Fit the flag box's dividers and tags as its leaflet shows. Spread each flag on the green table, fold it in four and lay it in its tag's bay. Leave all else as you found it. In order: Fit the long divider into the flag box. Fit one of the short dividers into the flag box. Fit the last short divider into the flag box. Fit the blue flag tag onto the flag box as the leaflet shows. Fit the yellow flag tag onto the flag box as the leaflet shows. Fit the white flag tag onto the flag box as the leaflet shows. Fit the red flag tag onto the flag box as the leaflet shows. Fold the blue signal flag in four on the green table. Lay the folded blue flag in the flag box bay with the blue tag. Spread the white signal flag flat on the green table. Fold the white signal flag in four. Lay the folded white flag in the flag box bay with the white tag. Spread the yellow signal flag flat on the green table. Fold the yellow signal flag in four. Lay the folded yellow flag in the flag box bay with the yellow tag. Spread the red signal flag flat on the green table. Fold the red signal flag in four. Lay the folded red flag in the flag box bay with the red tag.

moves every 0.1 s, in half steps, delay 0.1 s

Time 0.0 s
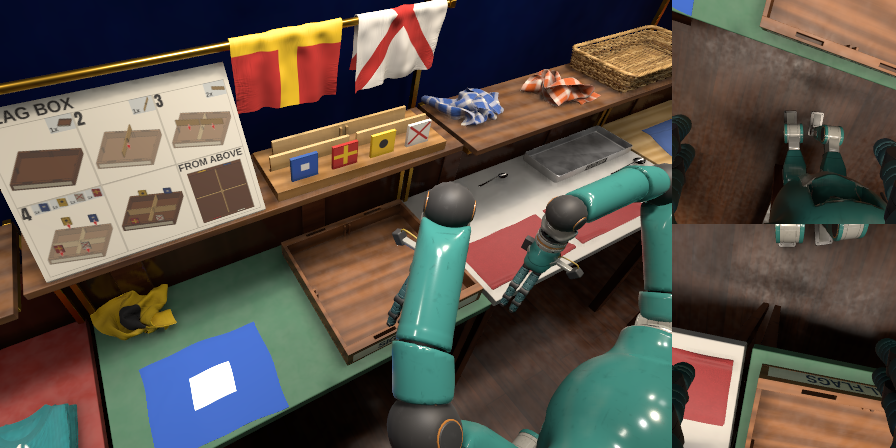C545 R615701402500600501428501430126t500425646i512574647m488574647e682649433 L544663365501600500571500571126t500575645i512426647m488426647e532641300

hold
R500496500e502492495 L500496500
R500486500e509472486 L502484499e500488500
R500472500e513452478 L501470497e502474499
R501458497501500502500e514440475 L501460497e506462498
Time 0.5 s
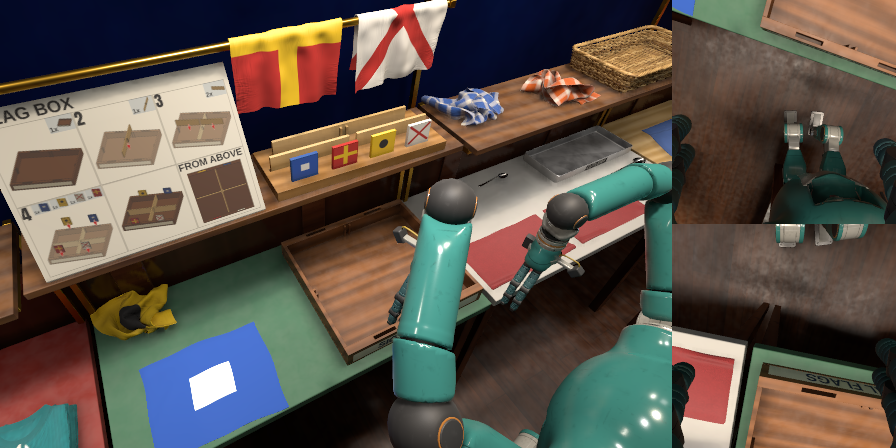C545 R615697402500600501428501430126t500425646i512574647m488574647e684643430 L544660365501600500571500570126t500575645i512426647m488426647e532638300

R501450497e513438473 L502450499501500502500e508454499
R500444500e511438474 L502444499e514450499
R501450502e508444477 L502450499e512452498
R500456500502500499500e507446480 L502456499e507456497
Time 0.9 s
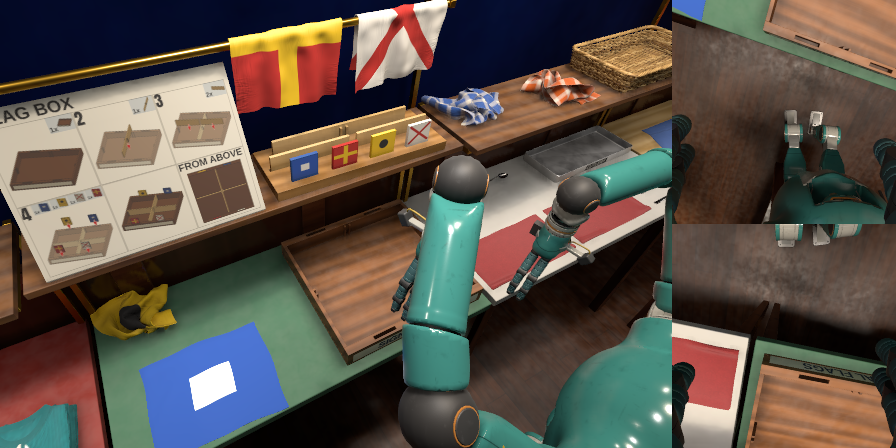C545 R615686402500600501429500430126t500425646i512574647m488574647e686630425 L545648364500600501571500571126t500575645i512426647m488426647e535627300

R500458500e506446483 L500458500e505458496
R500454500501500502500e508444482 L499452498e509454495
R500454500e509446484 L501452497e507454495
R501454497e504450488 L502454499503500501500e507454495
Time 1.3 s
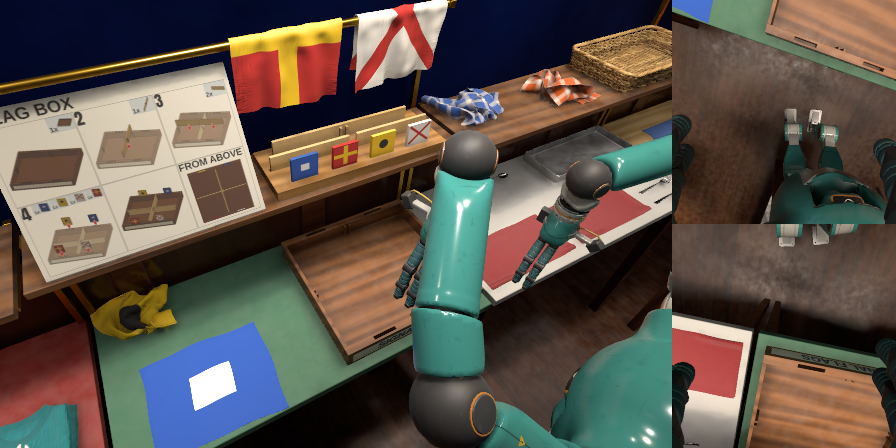C545 R615676402499600502429501430126t500425646i512574647m488574647e688618421 L545638364500600501571500571126t500575645i512426647m488426647e537617299

R501458497e500458496 L500458500e506460498
R500460500e499466503 L500460500500500500500e506460500
R500460500e497470508 L500460500e510456498
R500462500e492478514 L501460502e510458498
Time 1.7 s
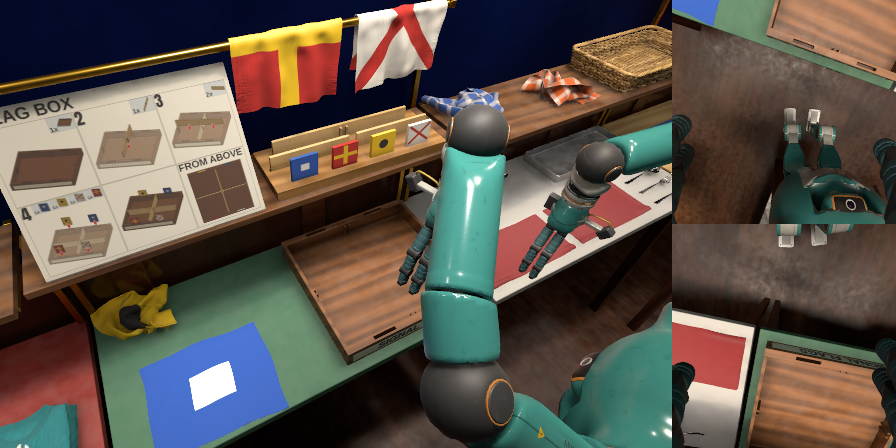C545 R615666402499600502429501430126t500425646i512574647m488574647e688610421 L545628364499600501571500571126t500575645i512426647m488426647e538608299

R498470501499500498500e489490521 L497472503e505466502
R497486503e484514532 L493488505497500499500e504476500
R496500506497500499500e483534534 L491502505
Re490530523 L496508506499500498500
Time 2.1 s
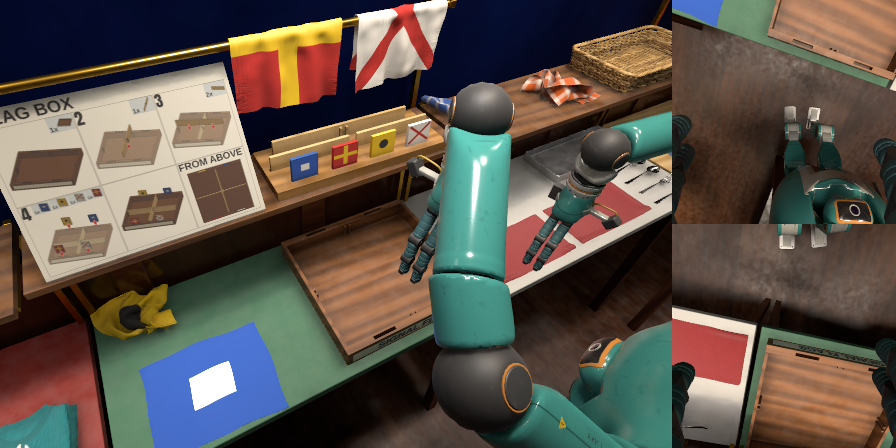C545 R615663402500600501429501430126t500425646i512574647m488574647e685612427 L544626365500600500571500570126t500575645i512426647m488426647e539602299

R501502502
hold
hold
hold
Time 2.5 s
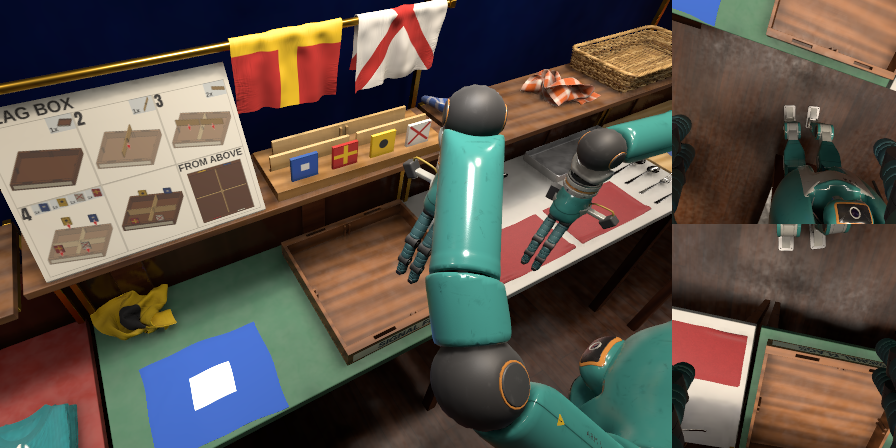C545 R615663403500600501428501430126t500425646i512574647m488574647e684613428 L544626365501600500571499570126t500575645i512426647m488426647e539603299

hold
hold
hold
hold
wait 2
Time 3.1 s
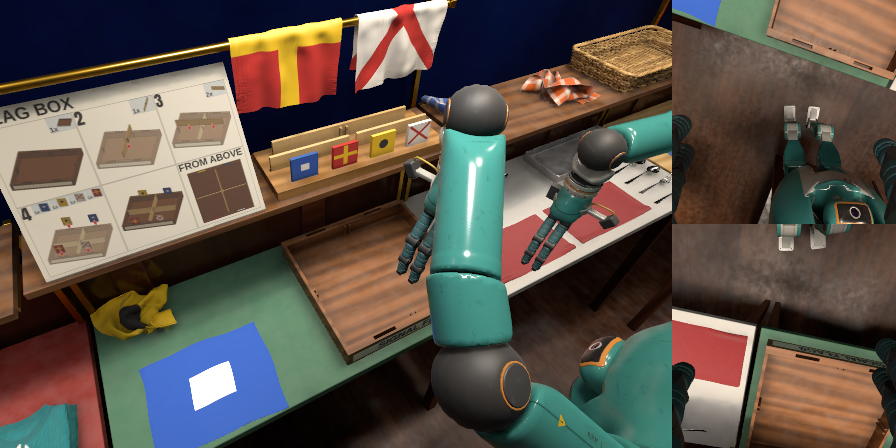C545 R615663403500600501428501430126t500425646i512574647m488574647e684613428 L544626365501600500571499570126t500575645i512426647m488426647e539603299

L500500500
L506502504501502497500
L511508511505506492500
L517512517508510488500
L522516519511512483500
L531516524514514480500
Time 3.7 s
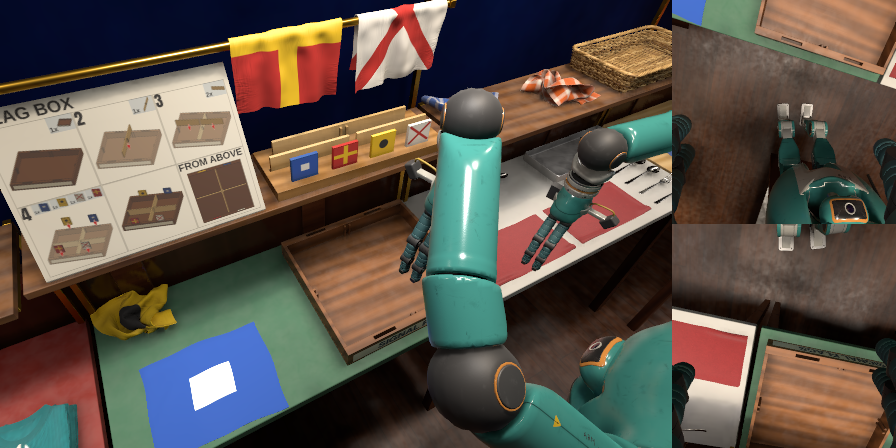C545 R615663403500600501428501430126t500425646i512574647m488574647e684613428 L547628368507600504574492566126t500575645i512426647m488426647e537605299

L537518529517516476500
L544516530519518471500e486518497
L551514532522518468500e484520493
L556508534524518463500e482526492
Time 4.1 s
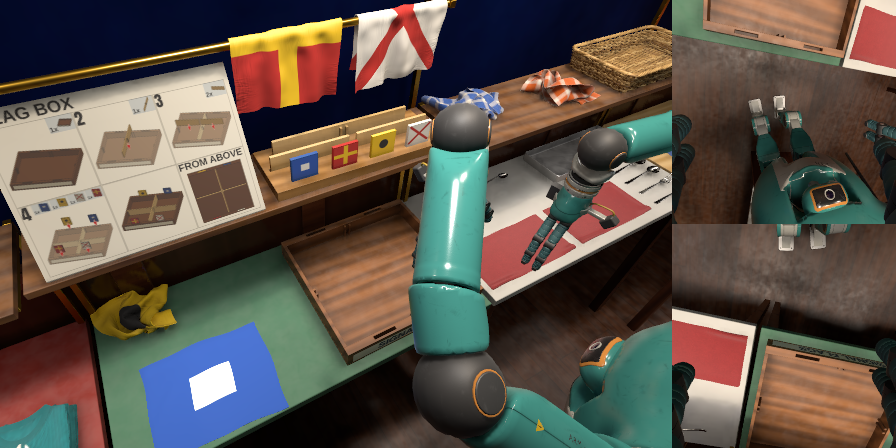C545 R615663403500600501428501430126t500425646i512574647m488574647e684614428 L556632374527595514578469555126t500575645i512426647m488426647e534610299

L561500534529516459500e478530493
L561494534530514456500e477536490
L562482532533512453500e477536485
L559474531534508448500e476540488
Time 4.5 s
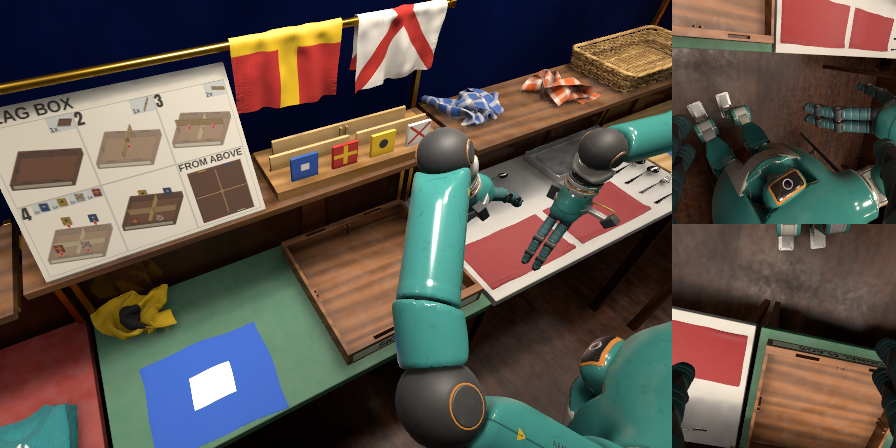C545 R615663403500600501428501430126t500425646i512574647m488574647e684614428 L570631382557578528569437536126t500575645i512426647m488426647e529617297

L551458527535502446500e476538483
L539452528532498445500e478542483
L525442527531492443500e478548481
L510436526531484441500e479546474
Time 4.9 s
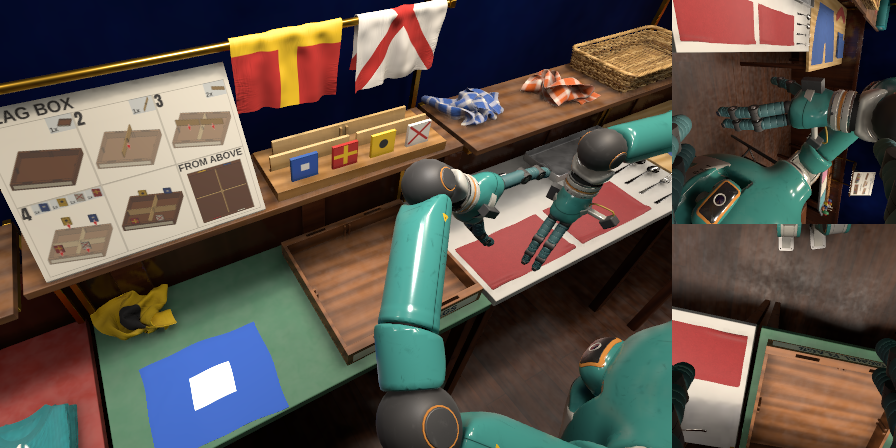C545 R615663403500600501428501430126t500425646i512574647m488574647e684614428 L581619389582535545532406514126t500575645i512426647m488426647e525625294

L493438526528478440500e481546473
L472442528523472442500e482550475
L453448529516466442500e484548474
L438460528510462443500e487544471
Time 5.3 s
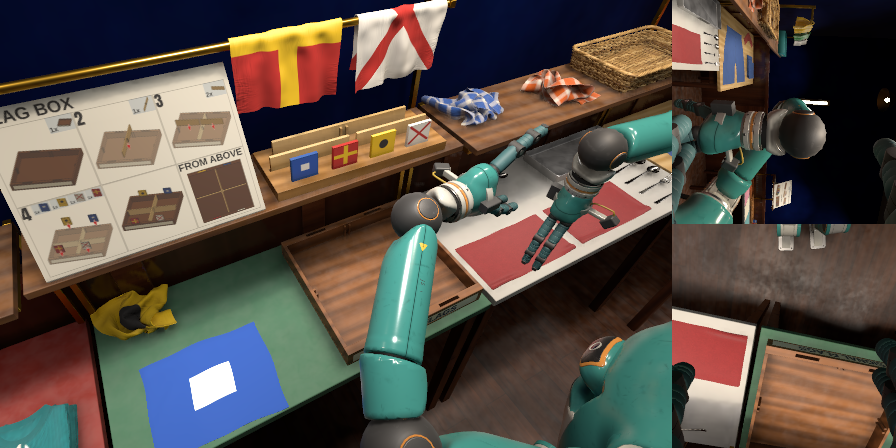C545 R615663403500600501428501430126t500425646i512574647m488574647e684613428 L577607395579496561493400501126t500575645i512426647m488426647e521635288

L425474527504460443500e488544470
L415492524496458446500e490546474
L411514524487456449500e492546473
L411536519479458450500e494546479
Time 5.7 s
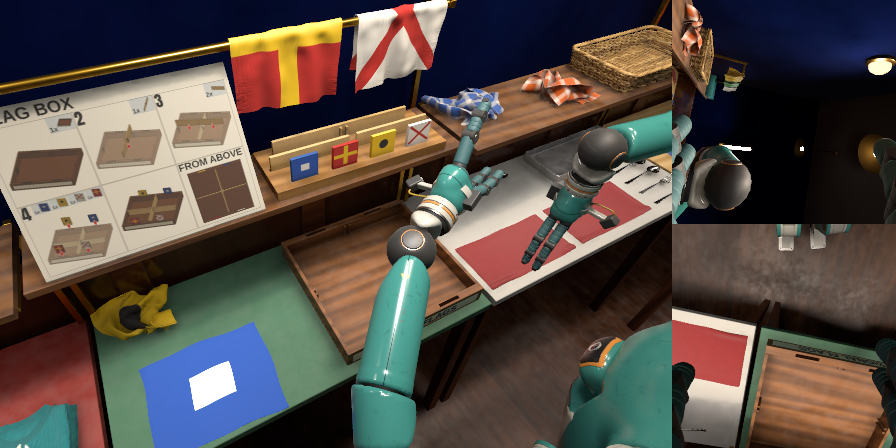C545 R615663403500600501428501430126t500425646i512574647m488574647e684614428 L557604402544469584451413493126t500575645i512426647m488426647e519644282

L415554514473460453500e495544476
L422576509466464457500e497546480
L435590499461468459500e498544479
L453606488454474464500e500542478
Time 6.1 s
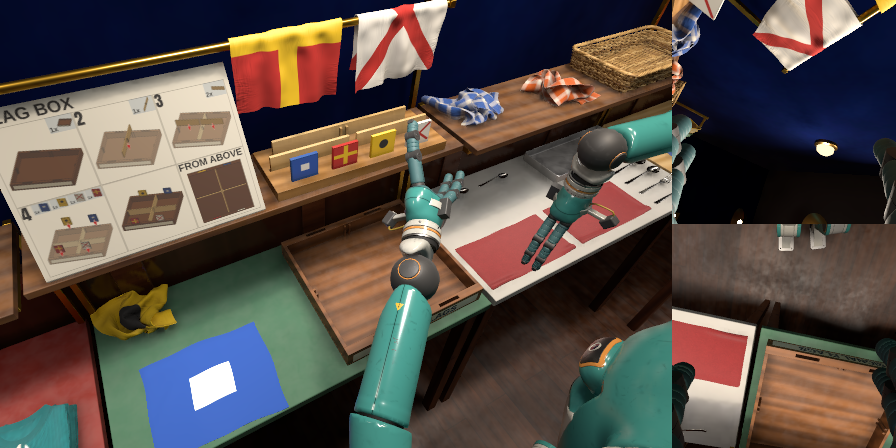C545 R615663403500600501428501430126t500425646i512574647m488574647e684613428 L542616404514479597430429495126t500575645i512426647m488426647e518654277

L466616479451478468500e501538476
L481620469448484471500e503534475
L497620458448490475500e504532477
L510620449446494478500e504530477
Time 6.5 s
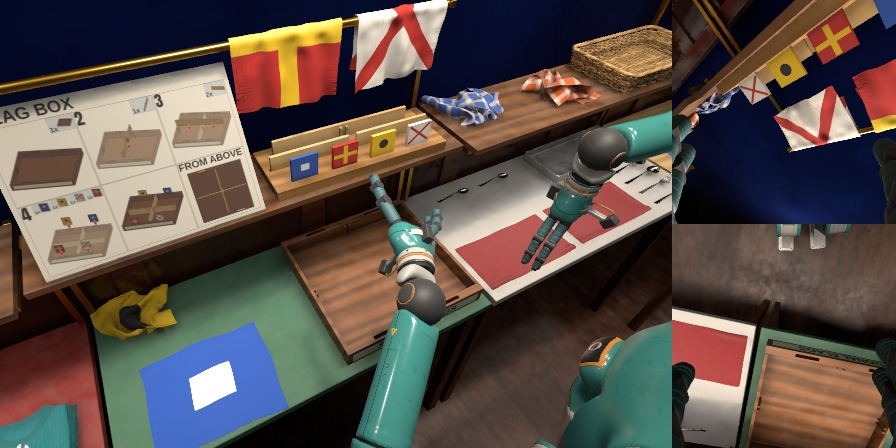C545 R615663403500600501428501430126t500425646i512574647m488574647e684613428 L535642398499515599415447507126t500575645i512426647m488426647e519662272

L520616441447498480500e505528479
L528604433449504483500e507526478
L534596427450508487500e507524478
L538584425455510489500e507520480
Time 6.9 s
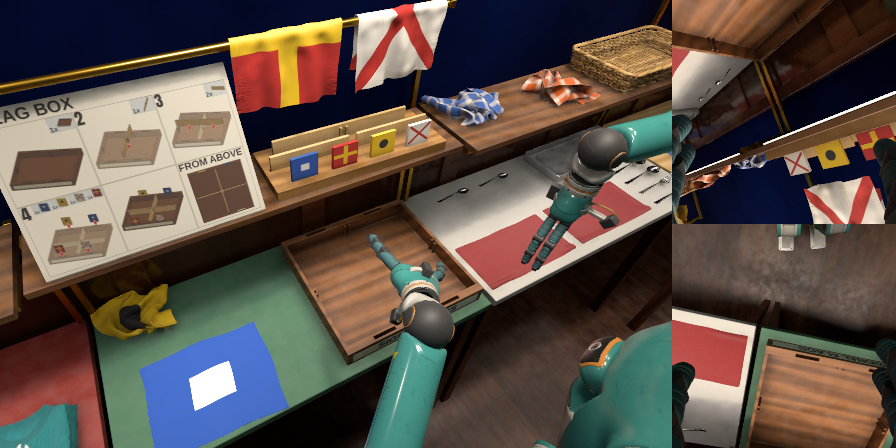C545 R615663403500600501428501430126t500425646i512574647m488574647e684613428 L541667384504550586409465525126t500575645i512426647m488426647e520668267

L538576425458510491500e506520483
L538564425460512492500e505518485
L535554429463514493500e505516485
L532544432468514495500e506512487
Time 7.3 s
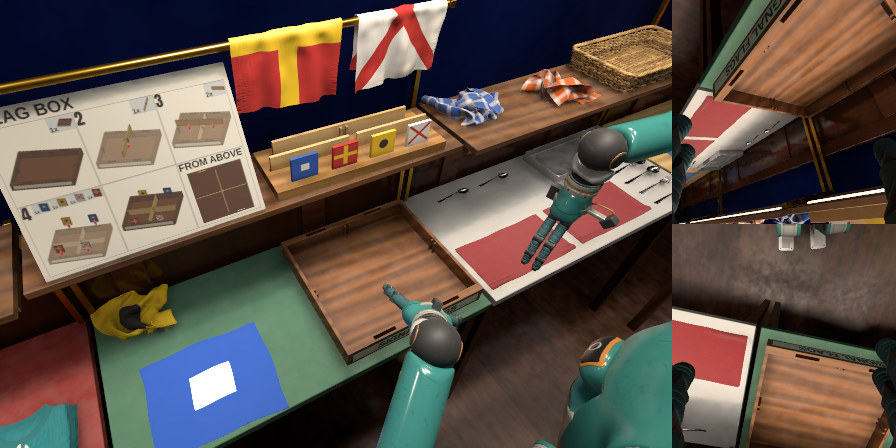C545 R615663403500600501428501430126t500425646i512574647m488574647e684614428 L549683367515573566411481541126t500575645i512426647m488426647e522672262

L528534440473514496500e505510490
L524530446477512496500e505510490
L519522456481510496500e503508490
L515516466486508497500e502504495
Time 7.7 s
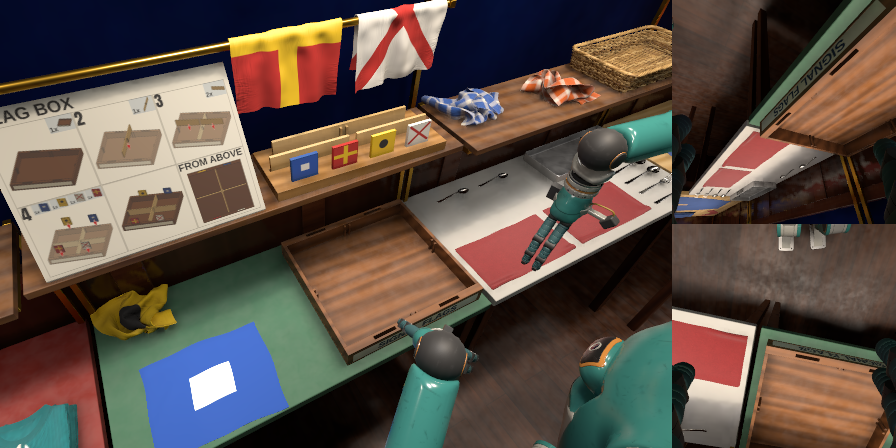C545 R615663403500600501428501430126t500425646i512574647m488574647e684614428 L555690354523584550415493552126t500575645i512426647m488426647e523674260

L510512475489506498500e503504497
L505504485
hold
hold
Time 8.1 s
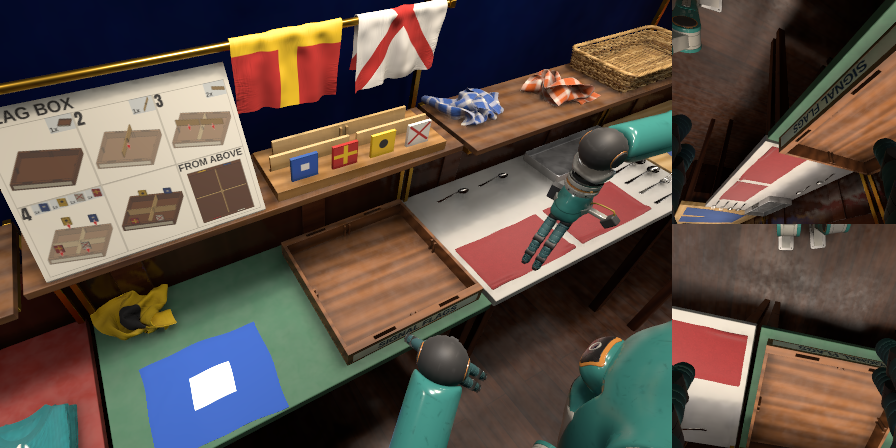C545 R615663403500600501428501430126t500425646i512574647m488574647e684613428 L557692349526586544417497555126t500575645i512426647m488426647e523674259

hold
hold
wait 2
R501500504500502500500
R503498507502504499500
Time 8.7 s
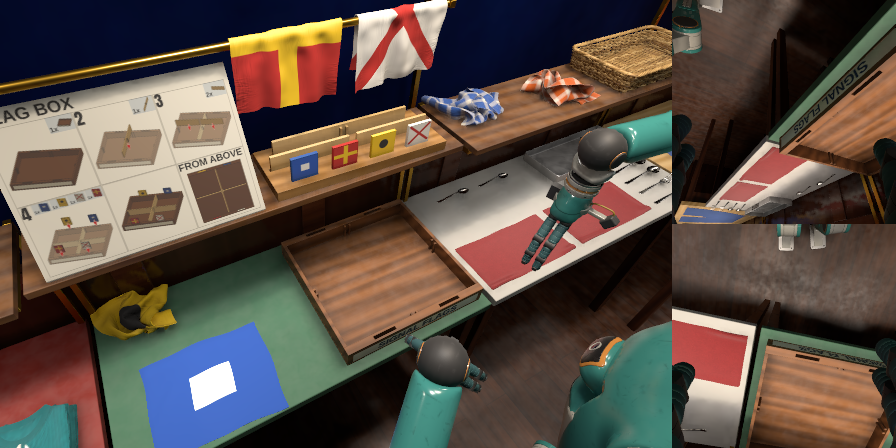C545 R615663403500600501428501430126t500425646i512574647m488574647e684613428 L557692349526586544417497555126t500575645i512426647m488426647e523674259

R505496509504506500500
R506494510505506502500e512490493
R508494514505508502500e515486490
R510492520507512502500e518486491
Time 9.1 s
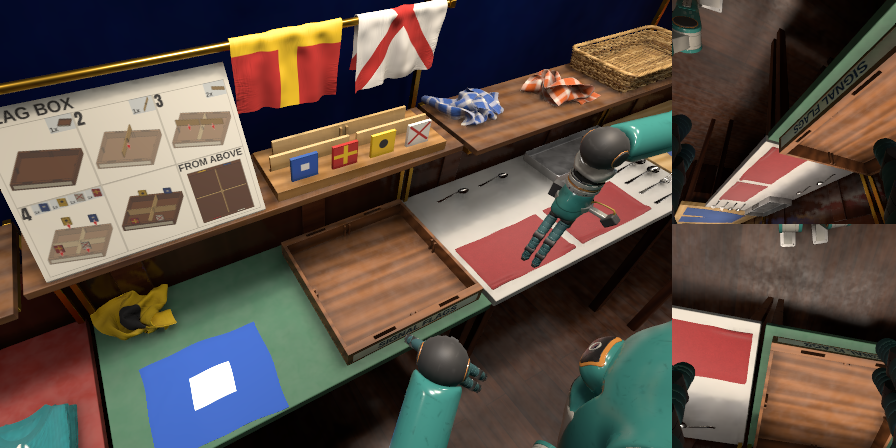C545 R616662405499600504425502433126t500425646i512574647m488574647e687612427 L557692349526586544417497555126t500575645i512426647m488426647e523675259

R513490523509514501500e520486490 L500500500
R514488525509514501500e522486489
R517488528508516503500e526488490
R520484531510518505500e532486488
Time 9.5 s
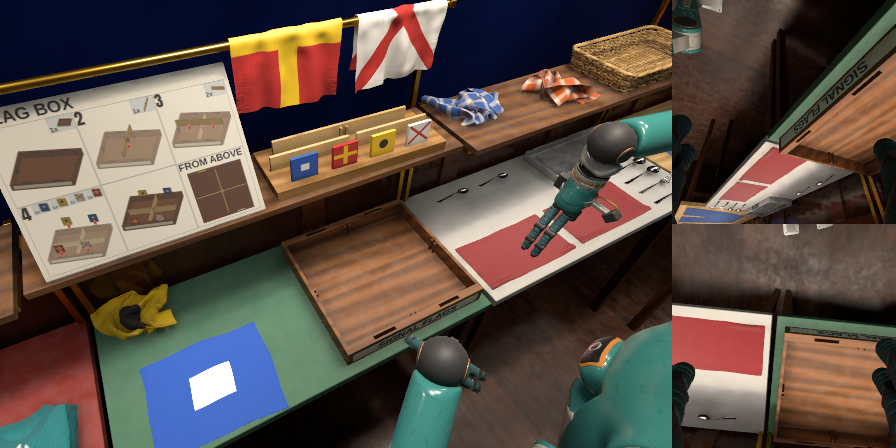C545 R619660410499600510419505442126t500425646i512574647m488574647e692609425 L557693349526586544417497555126t500575645i512426647m488426647e523675259

R523486532510520505500e534486487
R524486534508522505500e534488487
R524480536509522507500e537488486
R529482536509524507500e539492485
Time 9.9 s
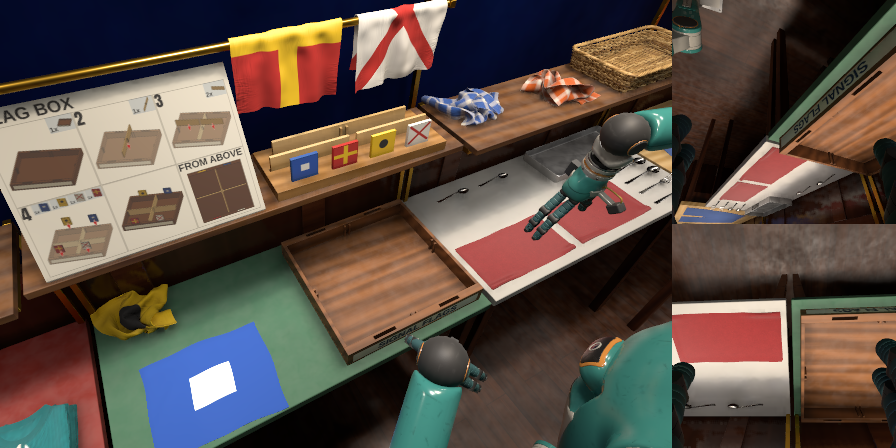C545 R624657417497599517411505455126t500425646i512574647m488574647e699606422 L557692349526586544417497555126t500575645i512426647m488426647e523674259

R532482537509526507500e542494486
R534482538507526508500e544498485
R536480538506526510500e546500486
R538484537504528511500e547506488
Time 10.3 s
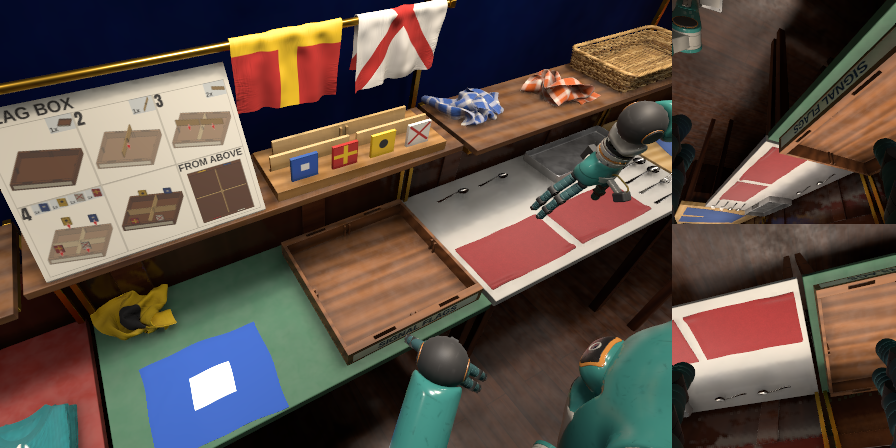C545 R631653425494597523404501473126t500425646i512574647m488574647e709606419 L557693349526586544417497555126t500575645i512426647m488426647e523675259

R538484537505528513500e547506488
R537490535502528512500e546512491
R538492532501528513500e547514493
R538496531497528514500e545520495
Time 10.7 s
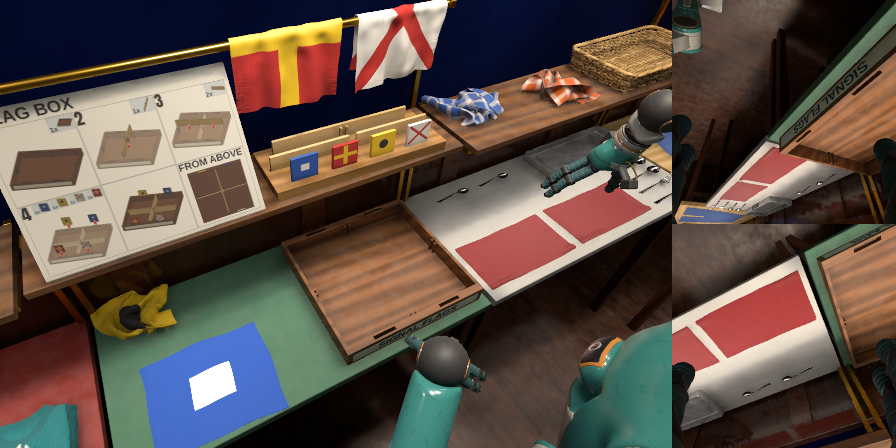C545 R639650433490596527401492494126t500425646i512574647m488574647e719608417 L557693349526586544417497555126t500575645i512426647m488426647e523675259

R535498529498526516500e543524496
R530504527495524515500e539528500
R526506524493522516500e534532504
R521510522492522514500e531532507
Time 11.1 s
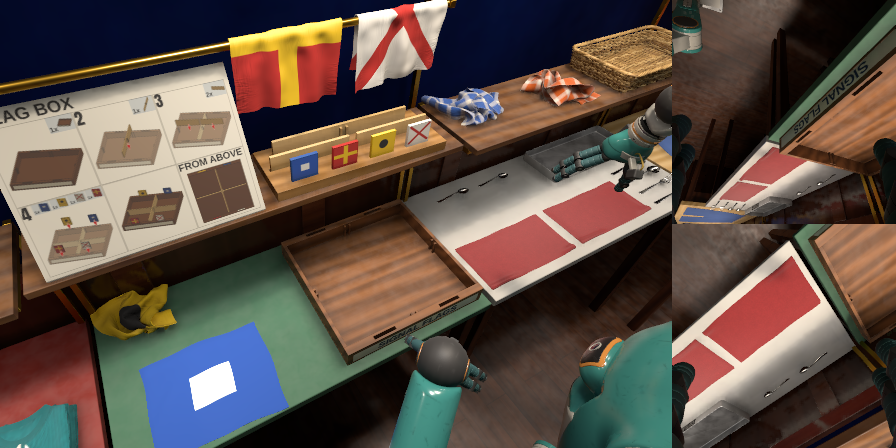C545 R646650439484595526403480513126t500425646i512574647m488574647e728615417 L557693349526586544417497555126t500575645i512426647m488426647e523675259

R515516518491520514500e525534510
R510518513491518514500e522536513
R504520509490516513500e515538518
R498520507487514511500e509534518
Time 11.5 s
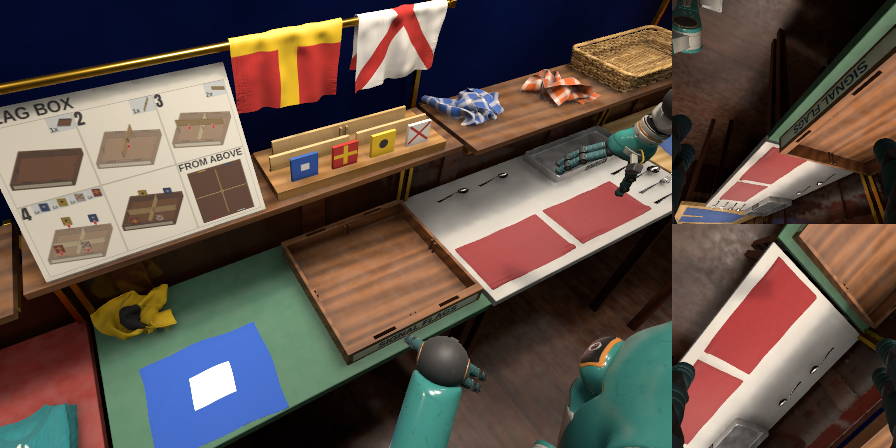C545 R648654442477595522408471528126t500425646i512574647m488574647e732623420 L557692349526586544417497555126t500575645i512426647m488426647e523674259

R491522504487512511500e503534520
R484522498489510511500e498532522
R479524495488508509500
R476522492488506507500e485528527
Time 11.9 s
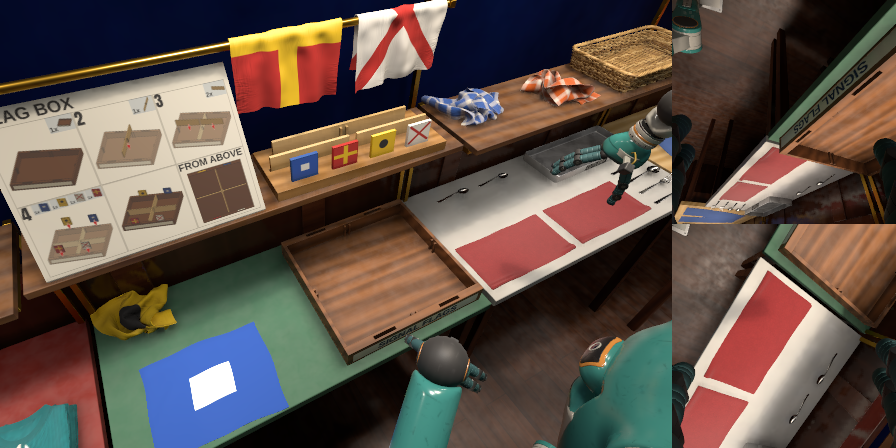C545 R646658442471594516414467538126t500425646i512574647m488574647e732629425 L557693349526586544417497555126t500575645i512426647m488426647e523675259

R472520487489504504500e478528532
R466518485491502504500e475520529
R465518481493500503500e471516526
R466516479494500500500e471510524
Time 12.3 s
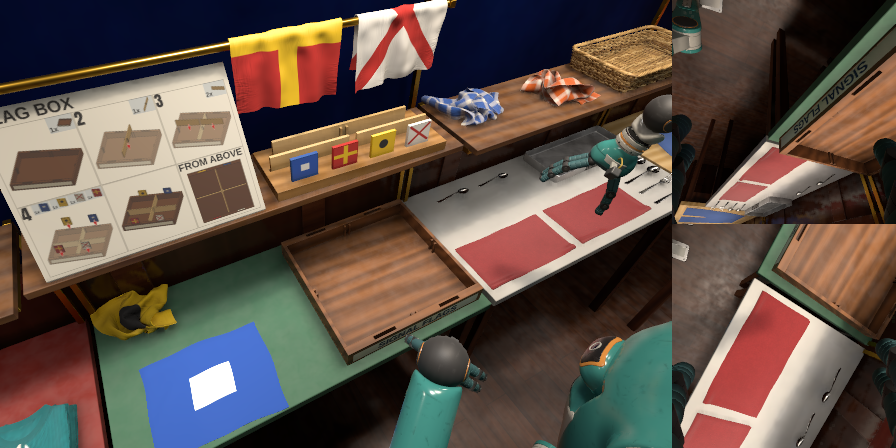C545 R639663440468594509416467543126t500425646i512574647m488574647e727634431 L557693349526586544417497555126t500575645i512426647m488426647e523675259

R465512477494500500500e467502521
R465508475496500500500e467496519
R466512474497498497500e464494518
R468508474499498496500e465490516
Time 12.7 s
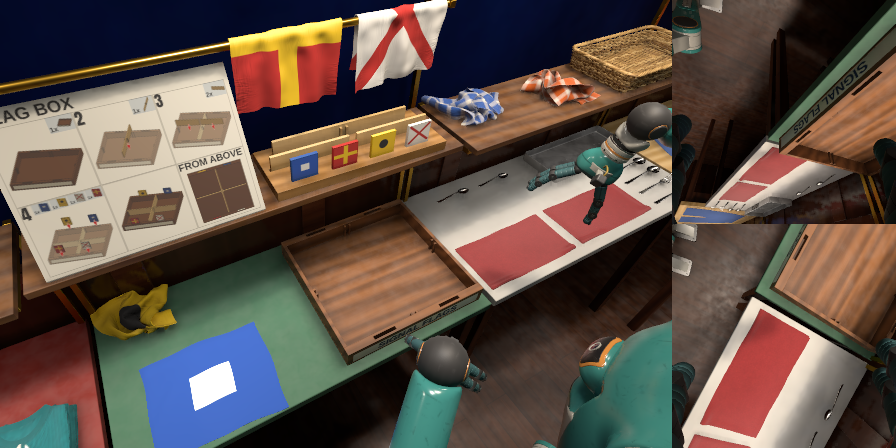C545 R631666434469595506415470544126t500425646i512574647m488574647e720634436 L557692349525586544417497555126t500575645i512426647m488426647e523674259

R471508475499498496500e468488512
R474504476500498496500e469484510
R478504476502500495500e469482508
R481504477504500494500e472482506
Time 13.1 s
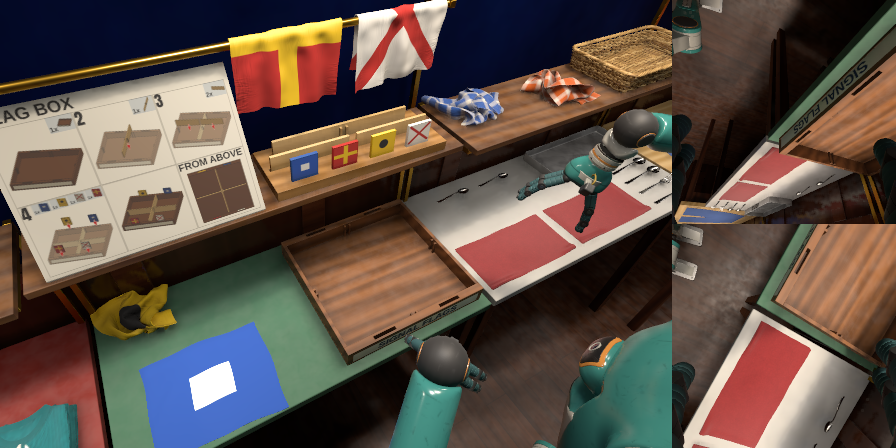C545 R625667429472596505414472543126t500425646i512574647m488574647e712631438 L557693349526586544417497555126t500575645i512426647m488426647e523675259

R481504479505500496500e473478502
R484504481505500496500e475480501
R486500482505500496500e474478499
R490500485506500493500e476476499
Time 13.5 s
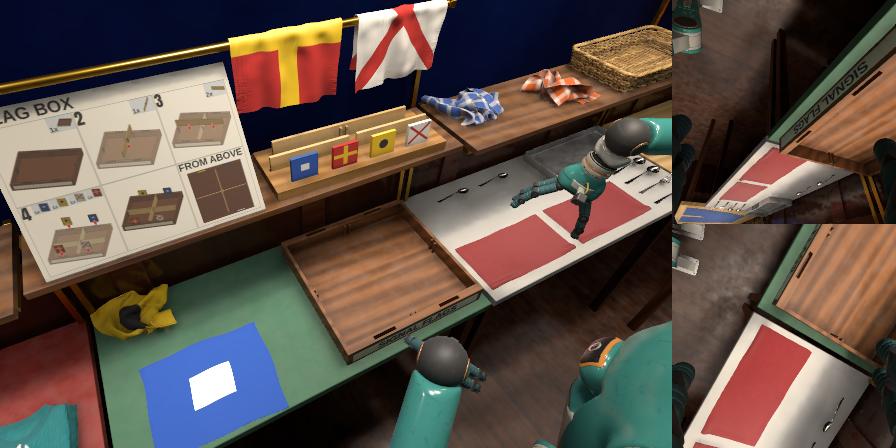C545 R622667424476597510413474542126t500425646i512574647m488574647e706626438 L557692349526586544417497555126t500575645i512426647m488426647e523674259

R491500488507500495500e479476495
R491502488505502496500e486480497
R494500490505502496500e486482497
R497498493505502496500e485482495
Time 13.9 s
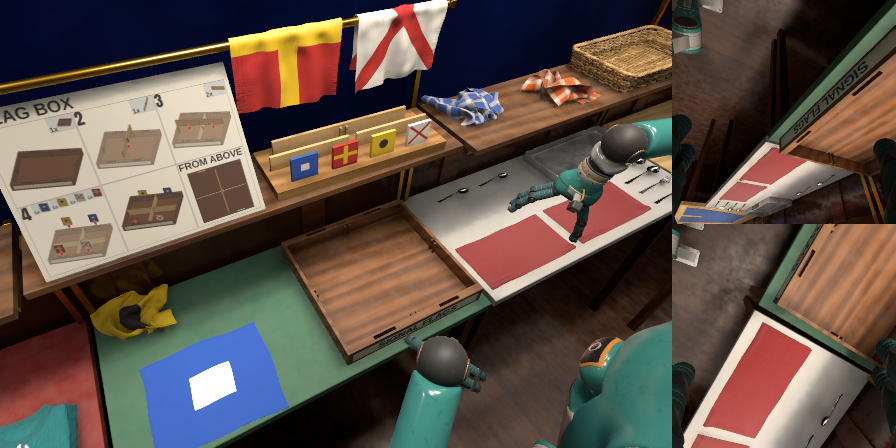C545 R620668422479597514412475542126t500425646i512574647m488574647e702621438 L557692349526586544417497555126t500575645i512426647m488426647e523674259

R498500494505500496500e490484495
R496500495504500499500e492486495
R496500495504502499500e497488497
Re492492497
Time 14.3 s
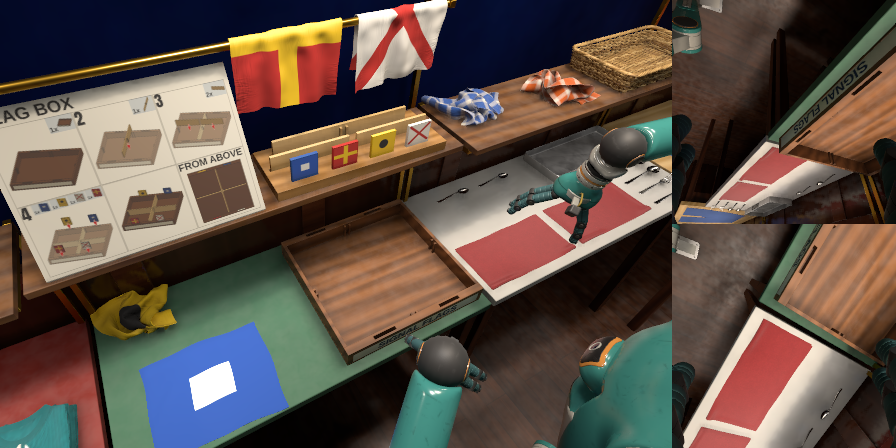C545 R619668421481597517412476541126t500425646i512574647m488574647e700618437 L557693349526586544417497555126t500575645i512426647m488426647e523675259

R499498498502500499500
hold
hold
hold
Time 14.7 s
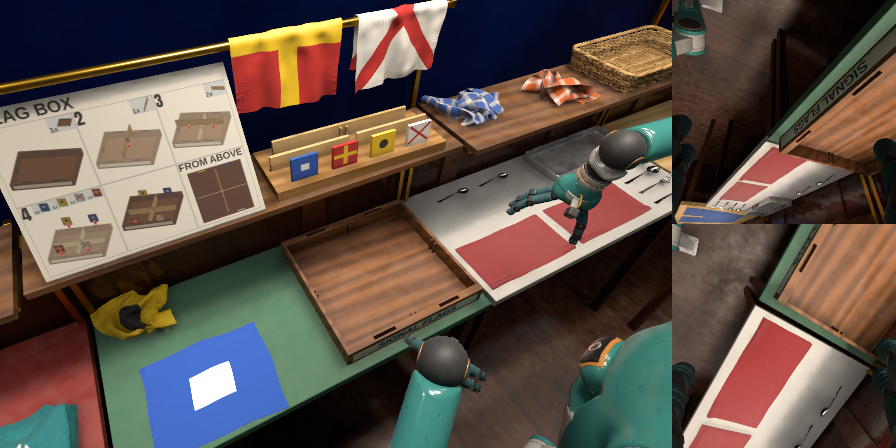C545 R619667421482597518412476541126t500425646i512574647m488574647e700618436 L557693349526586544417497555126t500575645i512426647m488426647e523675259

B502502499
B505505497
B509510495
B514515493
B518519490
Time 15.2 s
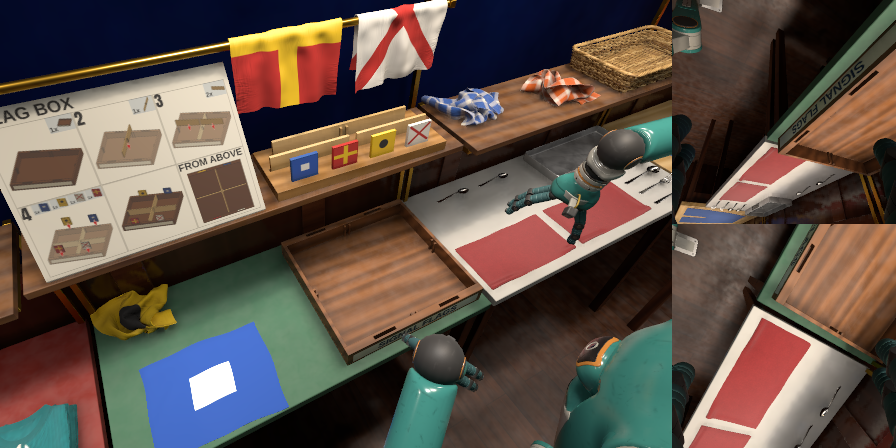C545 R617667421482597518413475542126t500425646i512574647m488574647e696618436 L554692350526586543417497556126t500575645i512426647m488426647e517675260

B521522488
B524525486
B527528485
B530531484
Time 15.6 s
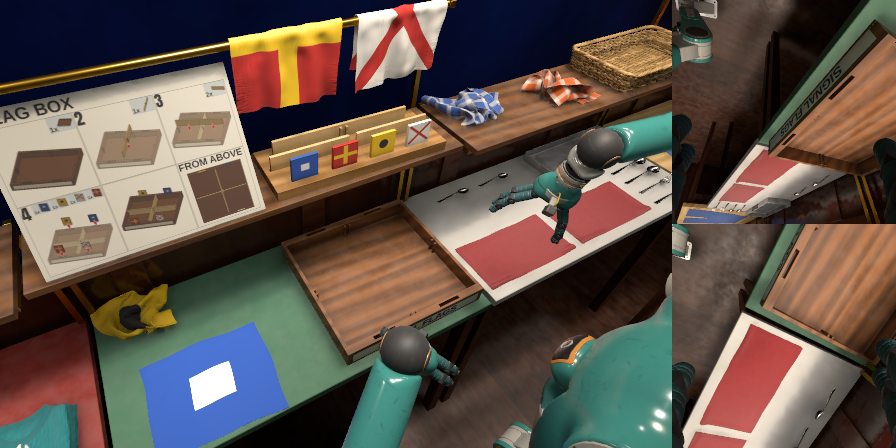C545 R607667422482597519414475545126t500425646i512574647m488574647e686618434 L541692353527586542419497559126t500575645i512426647m488426647e500675266

B533533483
B534535481
B535536480
B536537480
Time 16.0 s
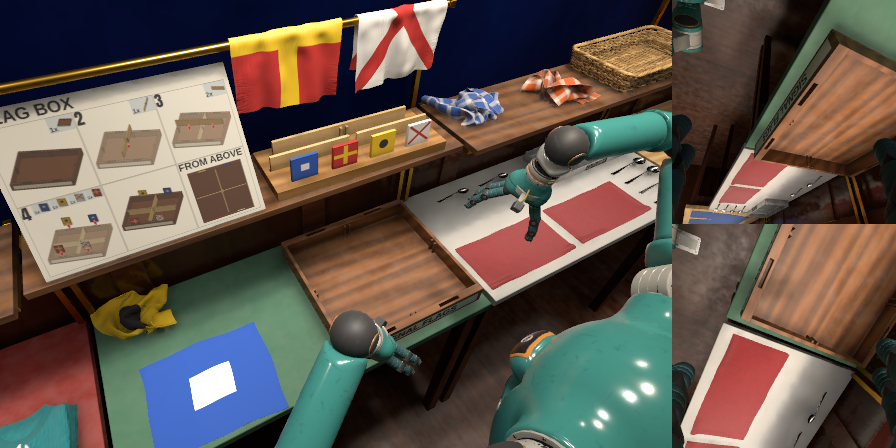C545 R592667424484597520417476550126t500425646i512574647m488574647e672618432 L523693360530586541423497563126t500575645i512426647m488426647e477675274

B537537480
B537537480
B536537480
B535536481
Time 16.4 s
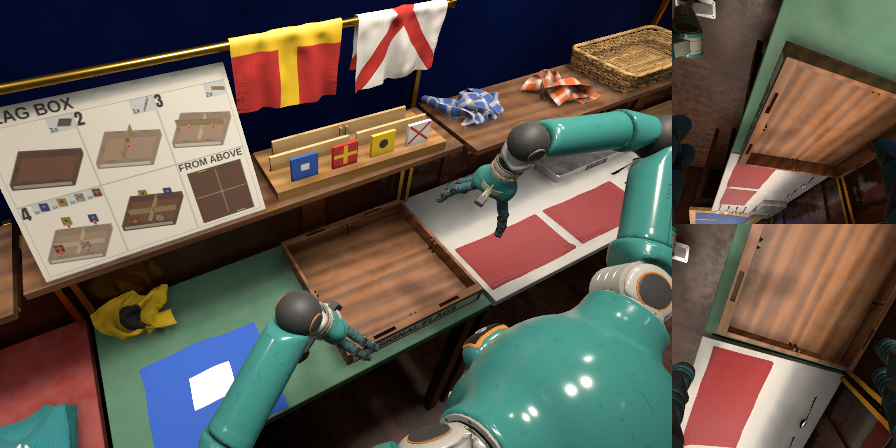C545 R574667429485597521420476555126t500425646i512574647m488574647e656618430 L501693369533586539427497568126t500575645i512426647m488426647e452675285

R502500499 B533534482
B531532483
B529530484
B526527485
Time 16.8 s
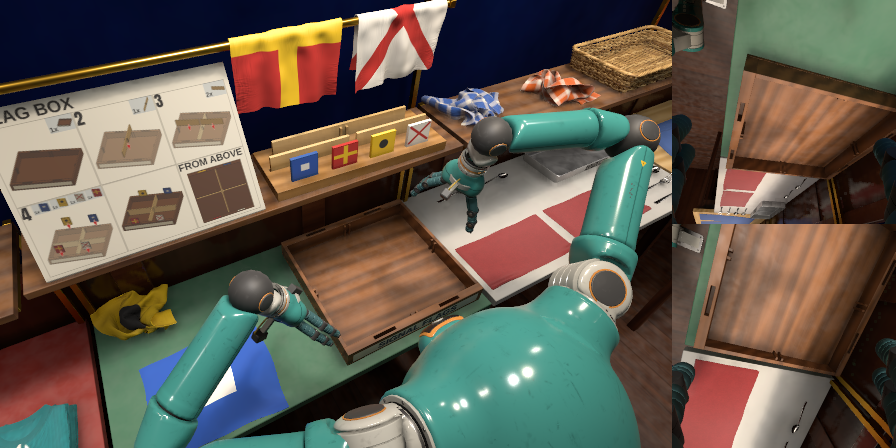C545 R560667433486597522423476560126t500425646i512574647m488574647e643618430 L484693376535586537431497572126t500575645i512426647m488426647e431675296

B523524487
B520520489
B516517491
B512513493
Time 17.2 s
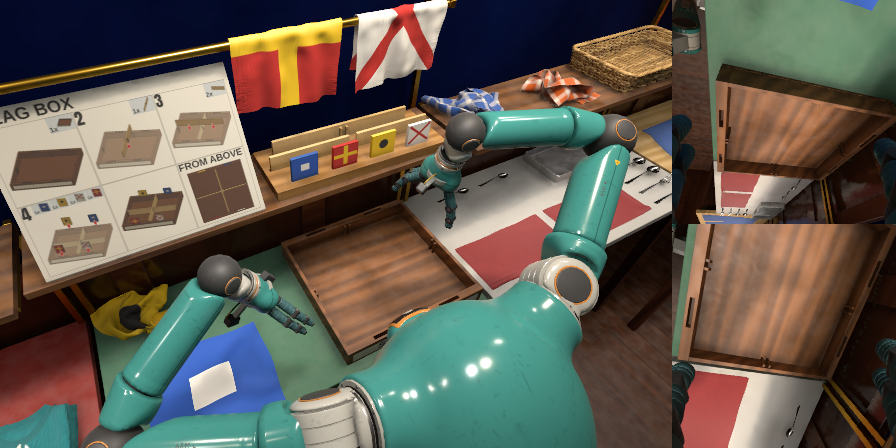C545 R552667435487597522425476562126t500425646i512574647m488574647e634618430 L474693382536586536433497574126t500575645i512426647m488426647e418675303

B508508496
B504504498
hold
hold
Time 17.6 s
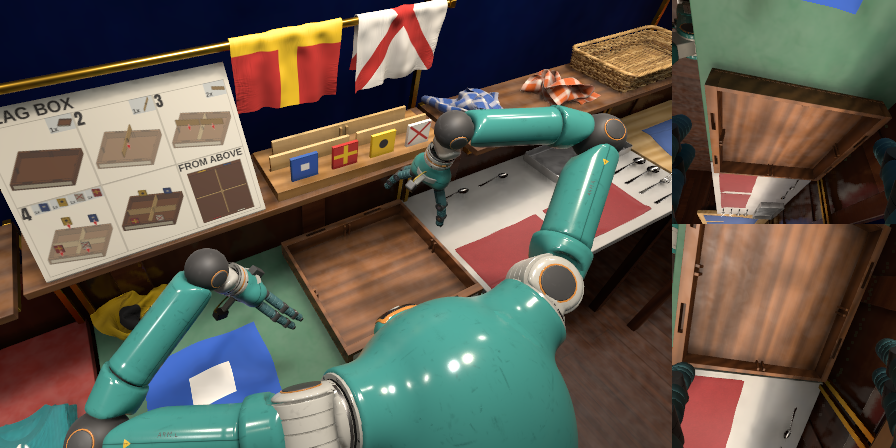C545 R550667436487597522426476563126t500425646i512574647m488574647e632618430 L471693384536586535434497575126t500575645i512426647m488426647e415675305

hold
hold
hold
R497488497501502502500t500506500i500494500m500494500
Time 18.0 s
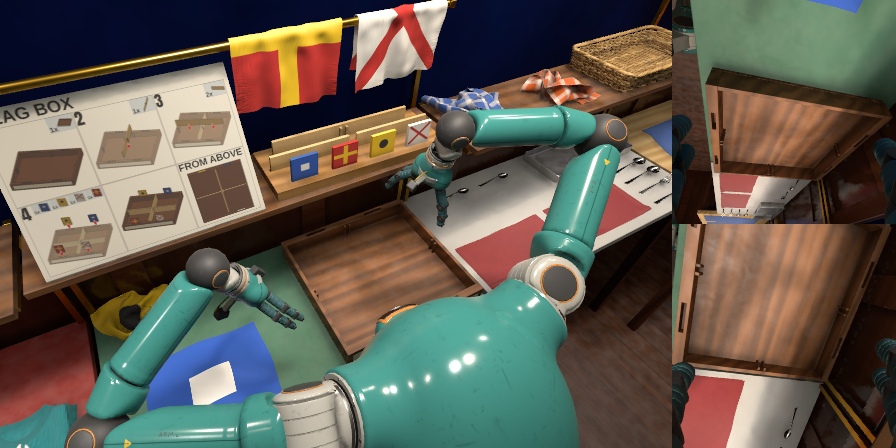C545 R550667436487597522426476563126t500425646i512574647m488574647e632618430 L471693384536586535434497575126t500575645i512426647m488426647e415675305

R493476494501506504500t500512500i500488500m500488500
R490466491504508505500t500511500i500489500m500489500
R487460490505510507500t500509499i500490499m500490499
R486454491505510507500t500507500i500489500m500489500
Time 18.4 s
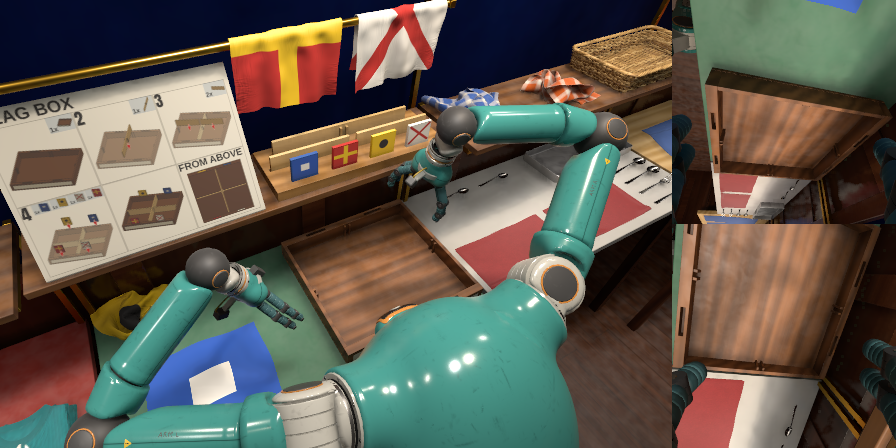C545 R548662435485596525430472565108t500437646i512562647m488562647e630615430 L471693384536586535434497575126t500575645i512426647m488426647e415675305

R486452491505510507500t500506500i500489500m500489500
R486452491505512507500t500506500i500488500m500488500
R485450489505512509500t500507500i500489500m500489500
R485450489505512507500t500507500i500489500m500489500
